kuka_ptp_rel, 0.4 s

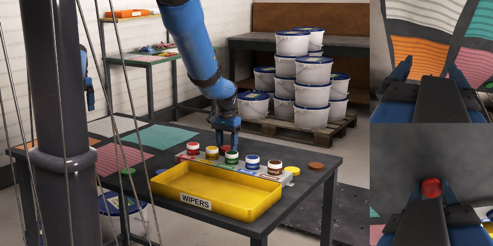R joints -19 38 35 0 -74 18, 600 -41 874, 0 0 -100, 0 -100 0, 52. L joints 45 21 87 0 -108 -45, 420 551 997, 0 0 -100, 0 -100 0, 94. Torso joints 821. Base. Camera -801 -909 1485, 76 58 -30, 60 -80 -3

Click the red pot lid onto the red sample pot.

R: PTP_REL {A1 -0.40, A2 -4.61, A3 19.01, A4 0.01, A5 -14.45, A6 0.40}
R: GRIP(42.1)
L: PTP_REL {A1 -0.06, A2 0.10, A3 -0.23, A4 -0.03, A5 0.09, A6 0.05}
